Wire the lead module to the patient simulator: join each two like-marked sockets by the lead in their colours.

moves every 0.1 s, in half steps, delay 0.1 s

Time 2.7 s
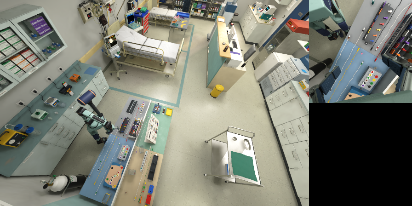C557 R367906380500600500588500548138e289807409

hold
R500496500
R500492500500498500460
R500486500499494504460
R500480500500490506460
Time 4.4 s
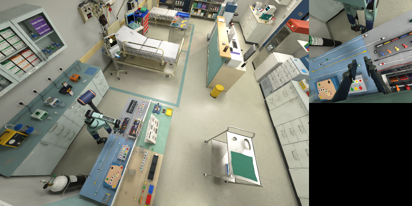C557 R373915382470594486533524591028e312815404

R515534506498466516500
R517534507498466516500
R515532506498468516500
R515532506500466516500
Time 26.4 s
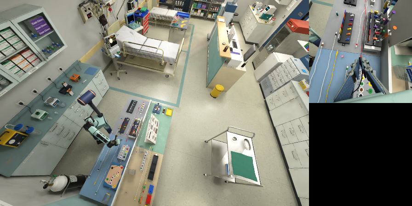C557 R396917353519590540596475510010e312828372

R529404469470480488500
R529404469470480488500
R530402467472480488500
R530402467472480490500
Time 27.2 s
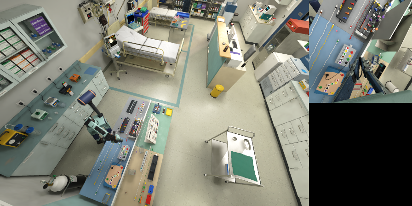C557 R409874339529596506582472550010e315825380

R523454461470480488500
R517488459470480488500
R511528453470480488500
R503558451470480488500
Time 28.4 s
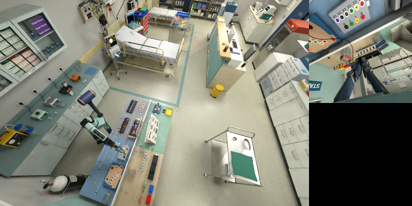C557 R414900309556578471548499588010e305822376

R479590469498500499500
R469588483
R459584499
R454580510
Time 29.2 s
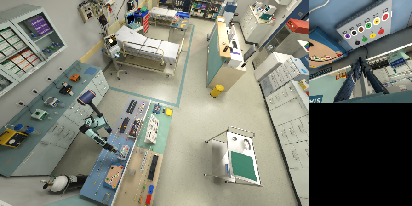C557 R401940304557577470547500588010e304832361

R507558496
R510544492
R508526494
R505514497
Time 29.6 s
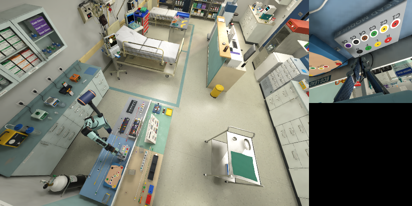C557 R402951303557577470547500588010e308837358

hold
R502502501
hold
R500500500
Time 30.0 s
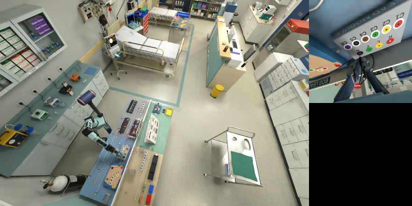C557 R403954302556577470547500588010e309839357

hold
R501502502498500501500
R503506505497500503500
R503510505
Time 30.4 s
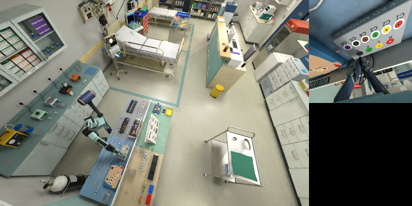C557 R403954303556577469547502588010e311839358

R502512501
R500514500
R500510500
R500508500
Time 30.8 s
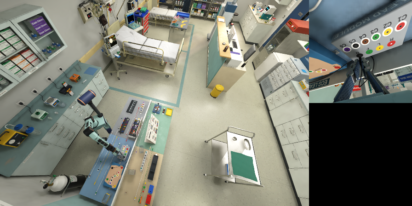C557 R403956303556577468548502588010e312840358

R500506500499500502500
hold
hold
R500512500
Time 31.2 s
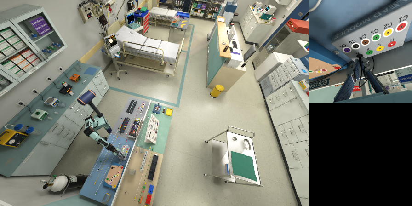C557 R403957303555577468548503588010e313840358

R500522500
R500532500
R500542500
R500536500
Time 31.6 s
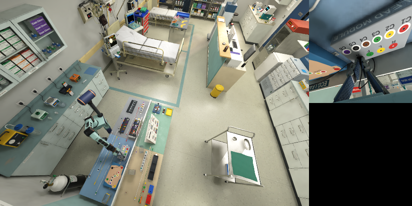C557 R403959303556576467548503588010e313841357

hold
R500522500
R500510500
R500502500
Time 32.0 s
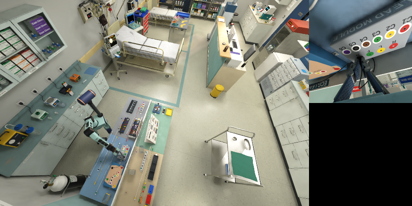C557 R403959303556576467548503588010e313841357

R500496500
R500494500
hold
hold
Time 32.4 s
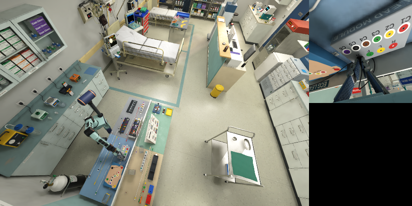C557 R403959303555577468548502588010e313841358

R498494499500500500510
R498494499501500498509
hold
R498502501500500500500
R501504502
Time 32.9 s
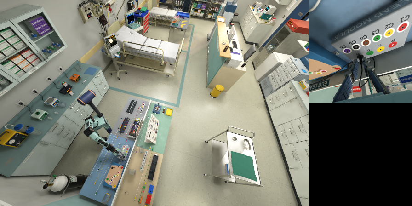C557 R403958303555577468548502588019e312841357

hold
hold
hold
R498494501
R495488503
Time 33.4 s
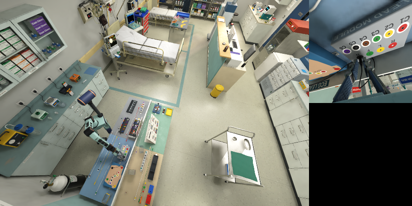C557 R403958303555577468548502588019e312840358

R490476506500502500500
R485464508500506500509
R476448510500512500500
R467436507500518500500
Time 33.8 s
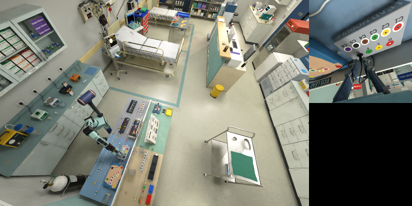C557 R401952304554577466550502586026e311833364

R457428505500524500500
R447428498500528500500
R436428491501534498500
R428432484502536499500
